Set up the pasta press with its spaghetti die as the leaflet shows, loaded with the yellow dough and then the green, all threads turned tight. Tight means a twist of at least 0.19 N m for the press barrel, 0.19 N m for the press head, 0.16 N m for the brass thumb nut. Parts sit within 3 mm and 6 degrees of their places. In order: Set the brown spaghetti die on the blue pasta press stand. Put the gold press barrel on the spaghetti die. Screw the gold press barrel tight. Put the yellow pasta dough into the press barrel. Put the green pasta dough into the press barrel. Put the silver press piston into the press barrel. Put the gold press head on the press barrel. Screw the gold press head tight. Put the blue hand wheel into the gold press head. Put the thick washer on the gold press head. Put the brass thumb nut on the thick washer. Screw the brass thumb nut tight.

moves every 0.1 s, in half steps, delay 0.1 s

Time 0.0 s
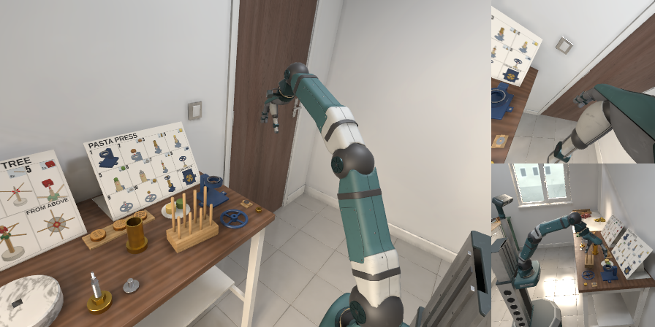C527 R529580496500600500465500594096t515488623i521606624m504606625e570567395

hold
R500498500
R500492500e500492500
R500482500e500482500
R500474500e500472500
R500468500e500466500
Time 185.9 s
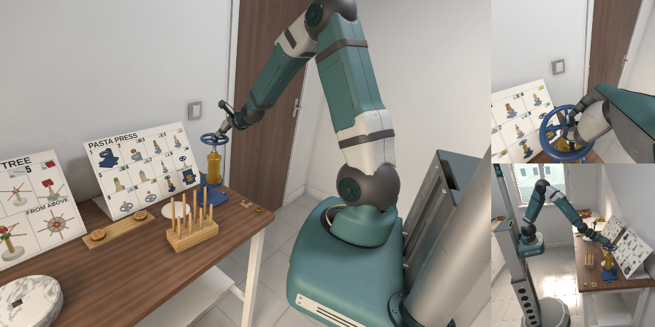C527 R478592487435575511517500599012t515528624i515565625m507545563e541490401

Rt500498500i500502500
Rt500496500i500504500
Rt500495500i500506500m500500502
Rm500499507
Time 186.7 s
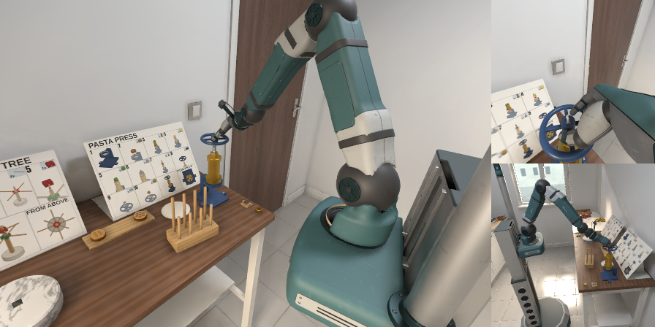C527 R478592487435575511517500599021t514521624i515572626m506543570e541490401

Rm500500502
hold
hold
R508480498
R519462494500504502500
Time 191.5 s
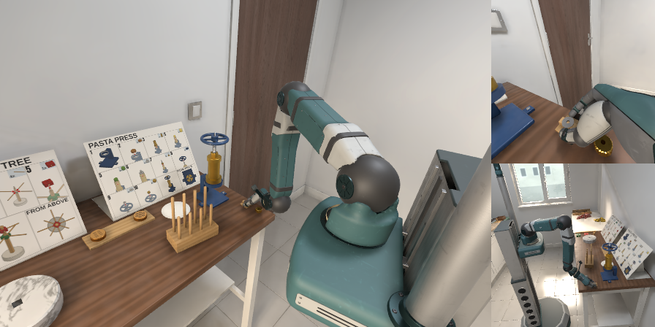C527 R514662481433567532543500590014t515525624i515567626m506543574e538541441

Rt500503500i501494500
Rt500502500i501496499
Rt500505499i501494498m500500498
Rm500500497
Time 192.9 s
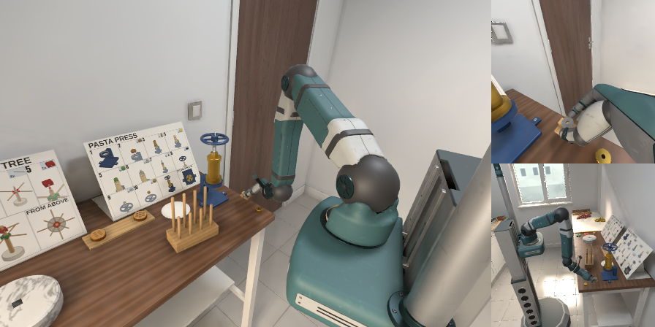C527 R513647481433567531542500591013t515525625i516564626m506543567e539529437

R478388493500494500500
R477386497500494500500
R476386501500494500500
R476386503500494498500
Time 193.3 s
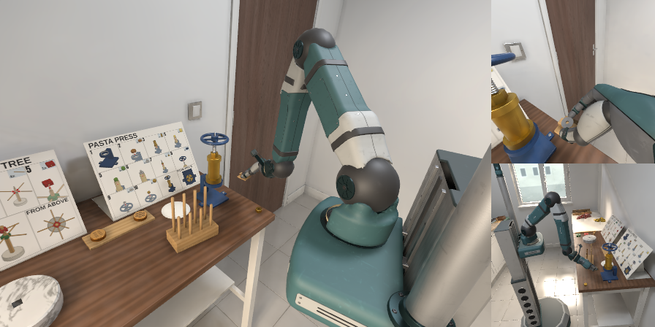C527 R509624480432567529539500592013t515525625i516564626m506543567e541507423

R474388504500494498500
R471386506500494500500
R465392508500494500500
R455396510500492502500
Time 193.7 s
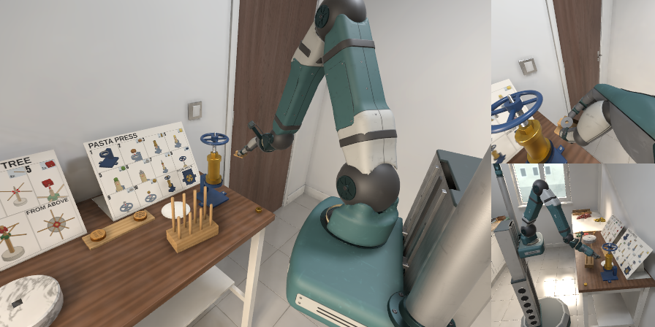C527 R503600481431568527536499593013t515526625i516564626m506543567e547490404

R439416513500490502500
R426450518500488502500
R427478520498490500500
R441494519498492500500
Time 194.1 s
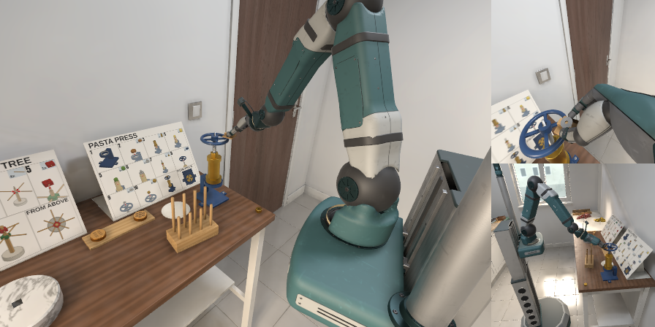C527 R491585484429567522529500596013t515526625i516564626m506543567e549485394

R466498512
R486498503
hold
hold
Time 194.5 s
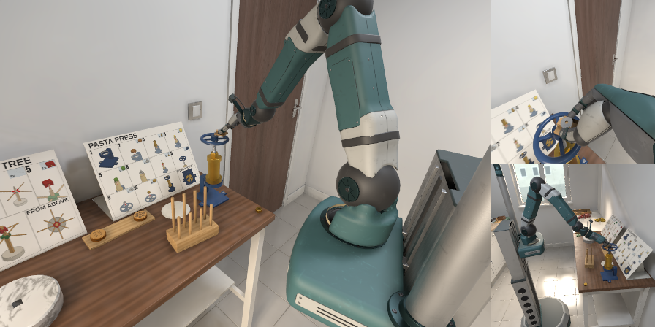C527 R484585486428567519526501597013t515526625i516564626m506543567e546486396

hold
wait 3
R484502503500498500500
R471504506500496500500
R469508507500496500500t500505499i500495499m500501500
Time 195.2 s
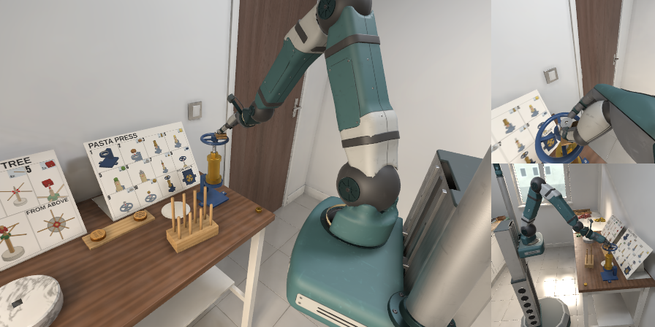C527 R482585487428567518525501597010t515527624i516562625m506543566e545487397

R479508505502496500500
R490506500t500504499
R496500501i501496499m500500501
Rt501503499
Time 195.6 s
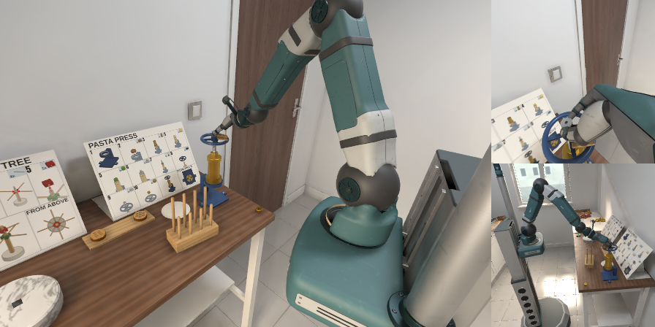C527 R478586487428567517523500597010t515528624i515562625m506544566e543489399

hold
Rm500500501
hold
hold
R500502498
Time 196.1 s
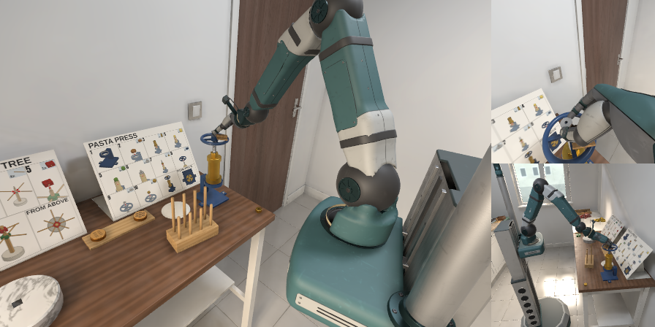C527 R478586487428567517523500597010t515527624i516561625m506544568e543489399

R500506498498500500500
R500508500
R500506500
hold
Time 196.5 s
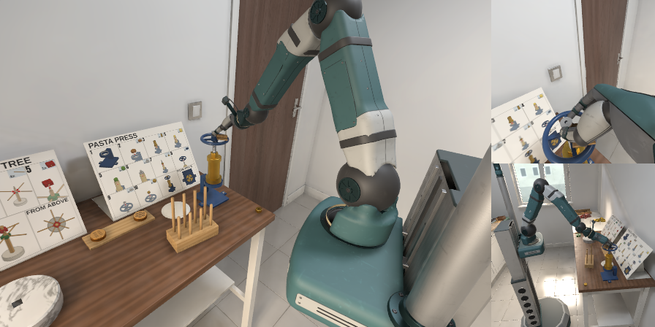C527 R478587487428567517523500597010t516527624i516561625m506544568e542489399

R500504500
hold
hold
Rt499501500
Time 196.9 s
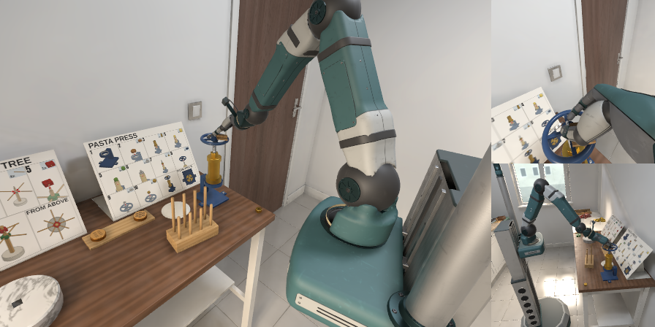C527 R478588487428567517523501597006t516530623i516558624m506544568e542489400

Rt499502501i499499501m500500507
hold
R502496500t500503501i500497501
R510486498500502500500t500504500i501495500
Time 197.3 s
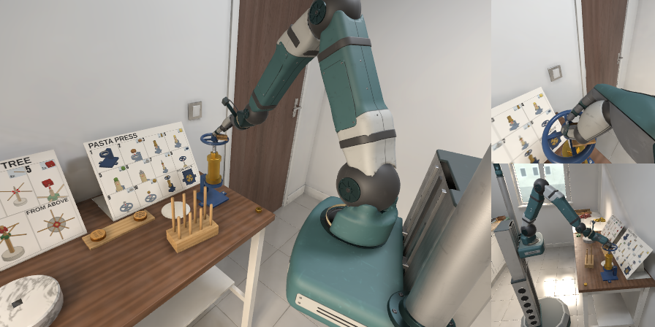C527 R478588487428567517523501597004t515532624i516558626m506544574e542489400

R514480497t500505500i501494500
Rt500505500i501495500
Rt500504500
R500500500t500504500
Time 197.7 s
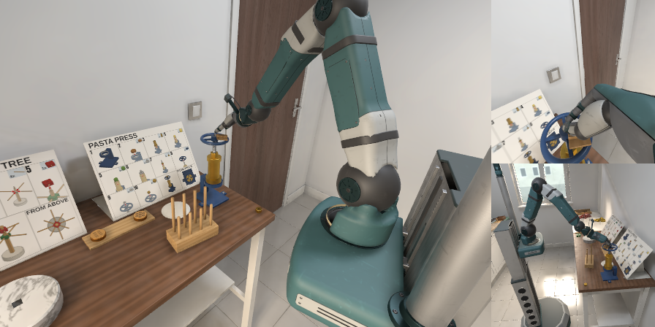C527 R480585487428567518524500597000t515537624i517552626m506544575e544488398

R500500500t500505500i500499500
Rt500505500
Rt500504498i500495498m500500499
Rt500504498m500500497
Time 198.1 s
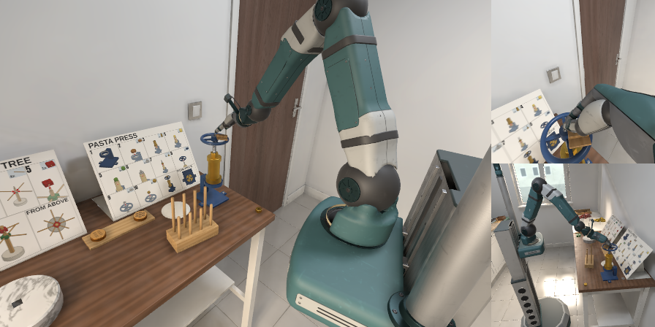C527 R480585487428567517524501597000t515540625i517552626m506544574e544488398

hold
Rt500505499i500499500
hold
Rt500505499i500501500
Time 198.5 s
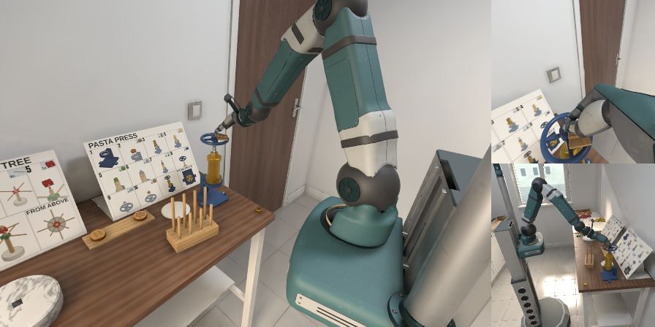C527 R480585487428567517524501597000t515538625i517550625m506544572e544488398

Rt501506498i501497499
Ri501497499m500500499
Rt500503499i500500499
Rm500500501
Rt500503499
Rt500503499i500501500
Rm500500501
hold
hold
hold
hold
hold
hold
Rt500503499
hold
hold
hold
Ri500501500
hold
hold
hold
hold
Rm500500499
hold
Ri500502500
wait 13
Ri500502500
hold
R500498500501498496500t500502499i500503501
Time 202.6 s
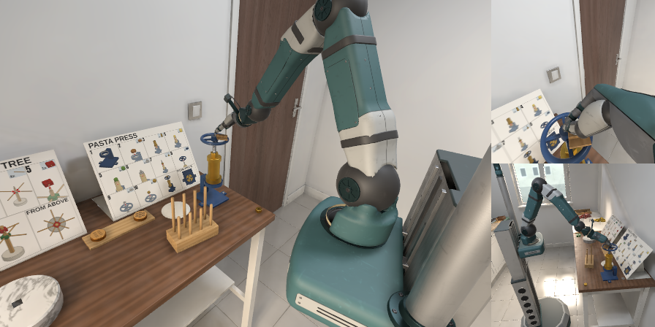C527 R480585487428567517524501597000t515538625i518549625m506544572e544488398

R502494500501492485500t500496499i499509501m500500501
R504490499501486475500t500488499i498520502m500500502
R504488499500482471500t500485500i498519500
R504488499500482471500t500489500
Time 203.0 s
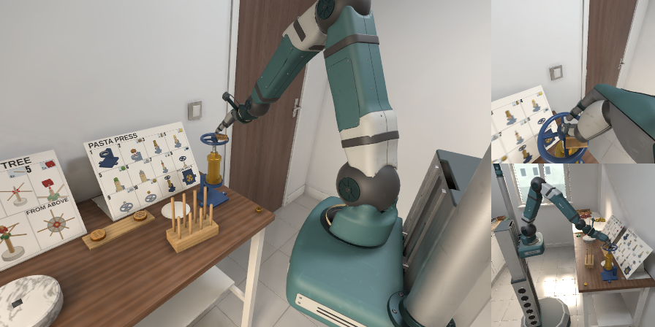C527 R481584487436575513517497599006t515531624i516562627m506544573e545487396

R504492499498480472500t500495500
R504494499498480472500t500499500
R504496499500480473500
R503500497498478474500t500501500
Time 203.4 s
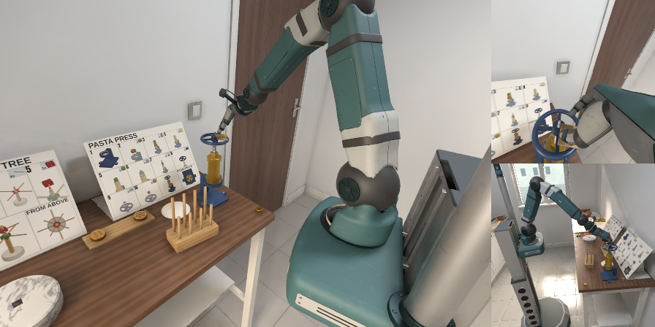C527 R482583486451587504502496600018t515524624i516570626m506544574e546486395

R503502497498478474500
R502504500499478476500
R502504500499480478500
R502502500498482482500
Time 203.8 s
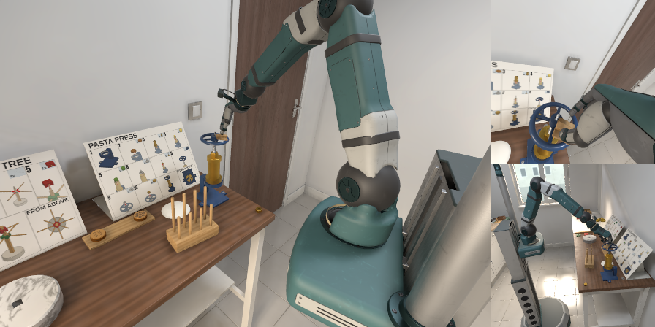C527 R484584485468595497486498599018t515524624i516571626m506544574e545486396

R502500498498490490500
hold
R500500500
R500500500500500500500
hold
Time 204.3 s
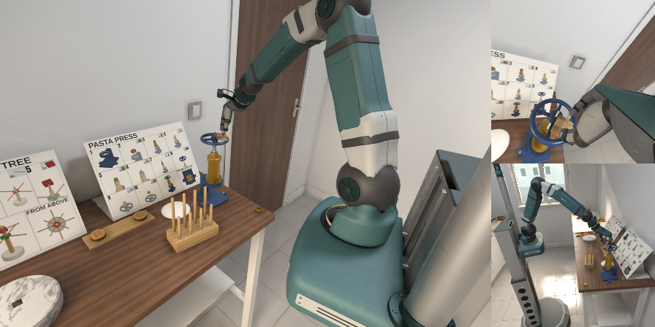C527 R484584485475597495480500598017t515525624i516571626m506544574e545487396

R500500500
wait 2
R500510498509496502500
R501520496517492502500
R499522496513494501500
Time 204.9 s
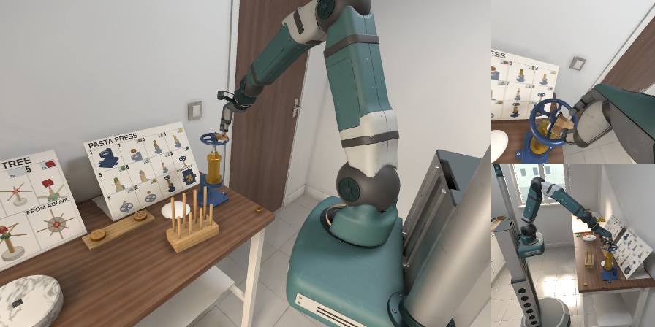C527 R484585485474597498478496597017t515525624i516571626m506544574e545487396

R498518498
R498512500
hold
hold
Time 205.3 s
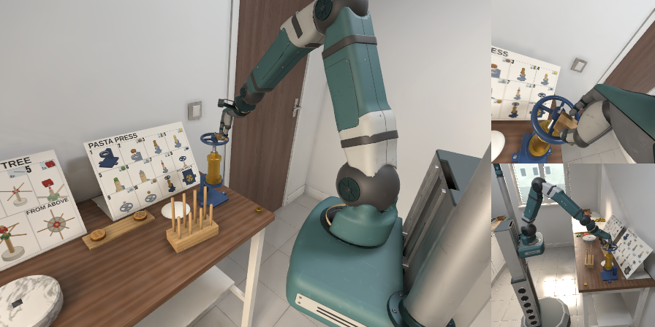C527 R484589485474596501476492597018t515524624i516571626m506544574e544487397

Rt501504500i500495499m500500499
Rt501507499i501492498m500500497
hold
Ri500495499m500500497
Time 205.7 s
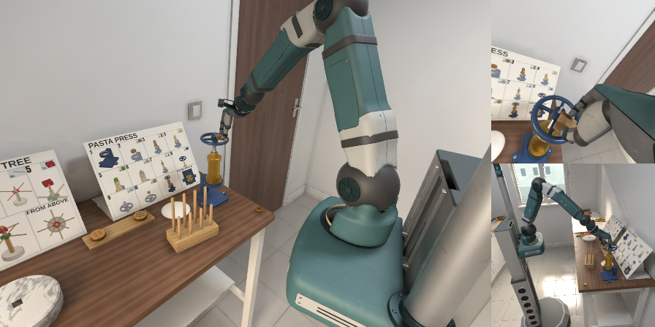C527 R484588485474596501476492597012t515527624i516566625m506544572e544487397

Rm500500497
Ri500495499m500500497
Rm500500497
Rm500500497
R502494500
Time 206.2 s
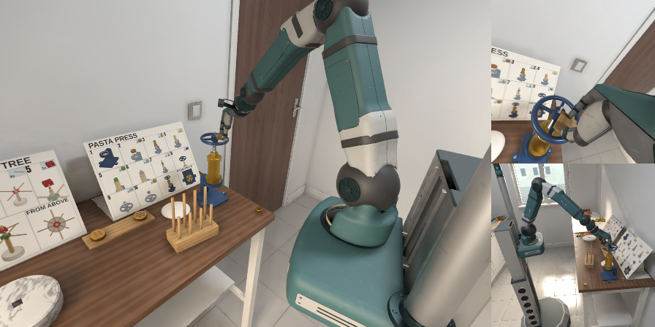C527 R484588485474596501476492597012t515527624i516566625m507544568e544487397

R502488500m500500497
R502486502
R502486502
R502492500m500501498
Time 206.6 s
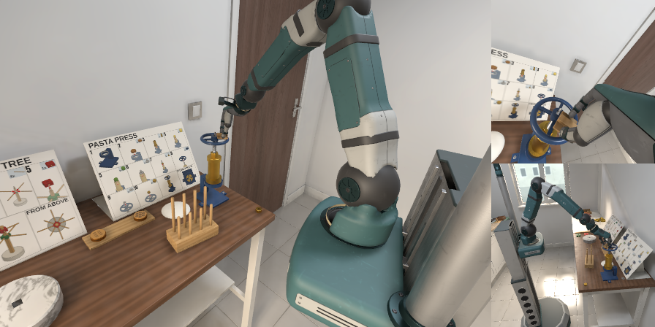C527 R484586485474596501476492597012t515527624i516566625m507544564e545487396

hold
hold
hold
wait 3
R514490497500502500500
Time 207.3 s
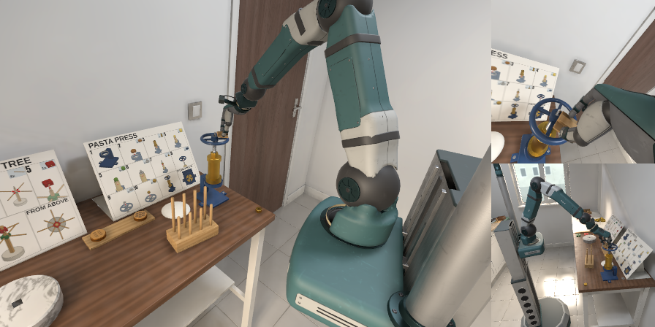C527 R485586485474596501476492597013t515527624i516566625m507545562e545486396

R532482495500502498500
R552484493498502492500
R566494492495500487500
R572506492494498483500
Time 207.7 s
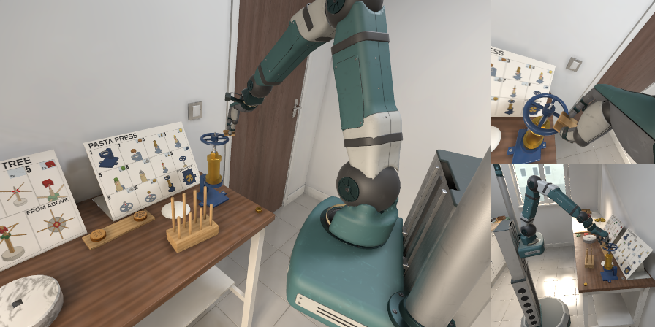C527 R492583483477597501477494597013t515527624i516566625m507545562e548484393

R571518495494498483500
R560544495495500489500
R546568496496502493500
R534584497497504497500
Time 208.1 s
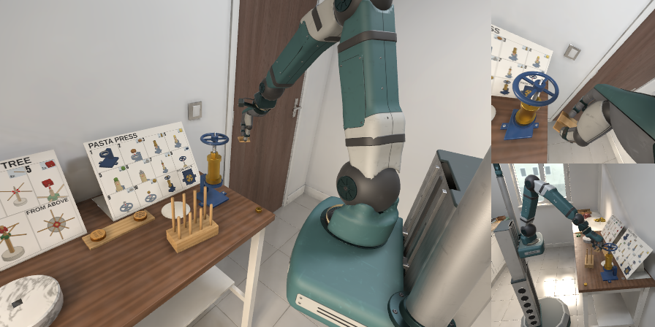C527 R506589482486599497476499597013t515527624i516566625m507545562e552483392

R526590498
R522592497500504500500
R518592498
R512592499
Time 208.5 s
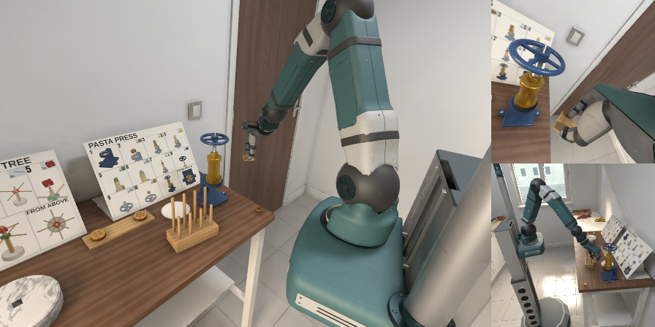C527 R511608481487599497479501598013t515527624i516566625m507545562e549488401

R508594498500502500500
R506594499
R502592500
R502592500
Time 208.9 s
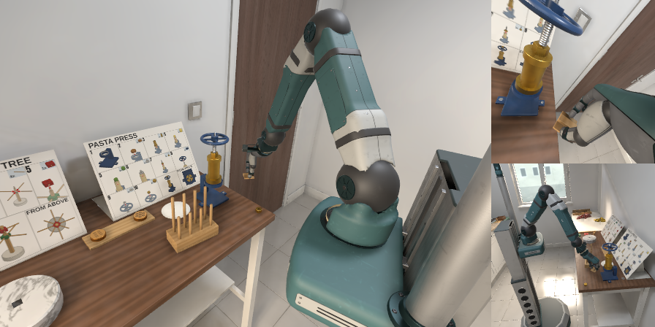C527 R512628481487599496480501598013t515527624i516566625m507545562e544498414

R500592500
R500592500
R500590500
R502574500
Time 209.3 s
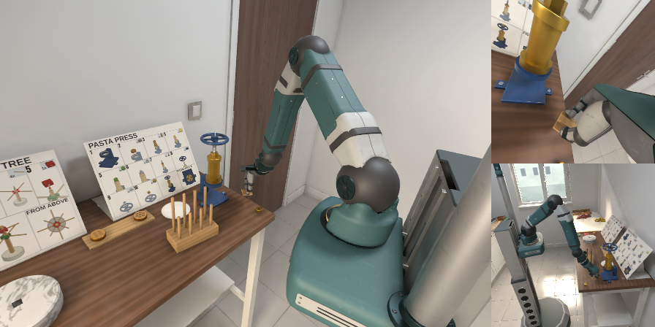C527 R512648481487599496480501598013t515527624i516566625m507545562e540511426

R502556500
R502538500
R500526500
R500520500
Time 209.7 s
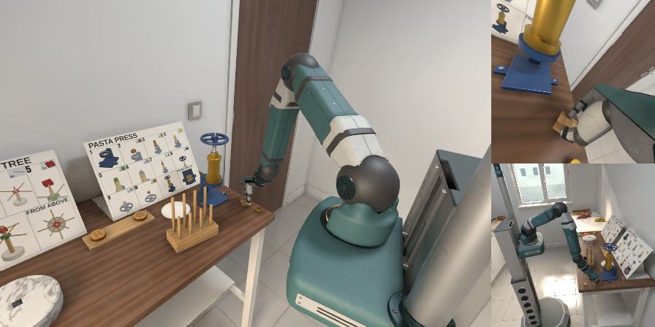C527 R512659481487599497480501598013t515527624i516566625m507545562e537522432

R500516500
R500510500502500500500
hold
hold
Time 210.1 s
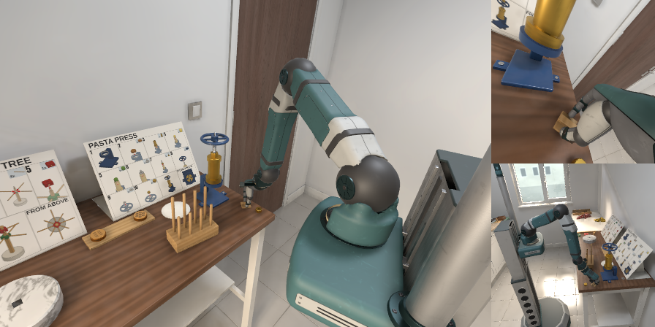C527 R512662481487599497480500598013t515527624i516565625m507545562e537525434

R500502500500500500500
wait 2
R504502499499518513500
R506502499498536527500
R506502499497540533500
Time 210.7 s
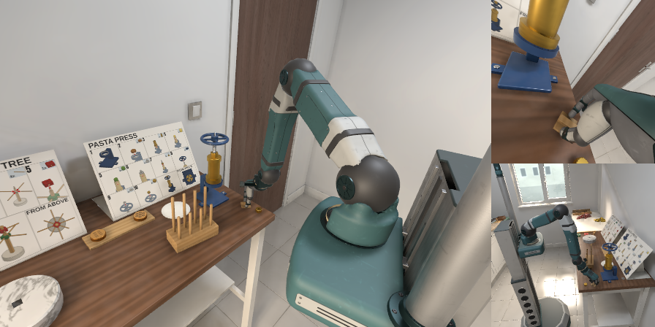C527 R512662481481598498488500599013t515527624i516565625m507545562e537525434

R506502499499538533500
R507504496503536532500
R507504496505534534500
R505504497507530533500
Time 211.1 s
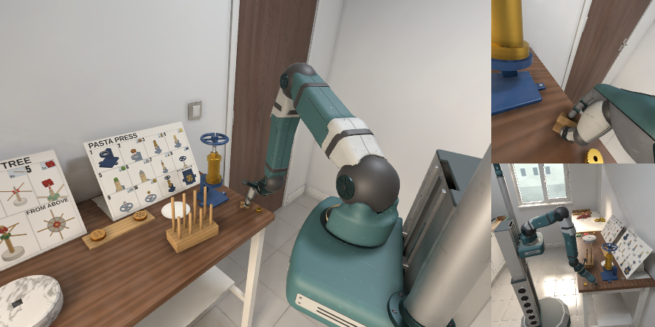C527 R513662481459591507515500599013t515527624i516565625m507545562e538528436

R505504497507528533500
R503504497509524531500
R503506495511522530500
R503506495513520532500
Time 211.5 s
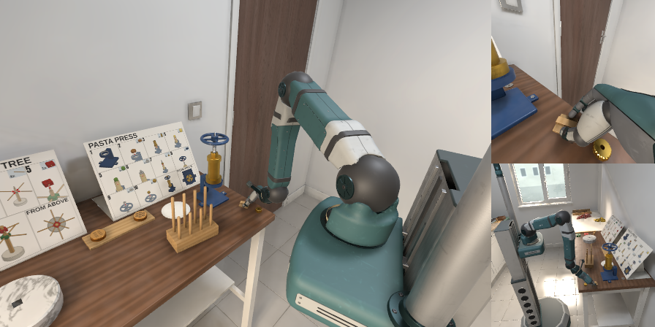C527 R513662481441578521534500594013t515527624i516565625m507545562e538534438

R505506497515518530500
R503506497515516530500
R503504497514512528500
R502504498510508518500
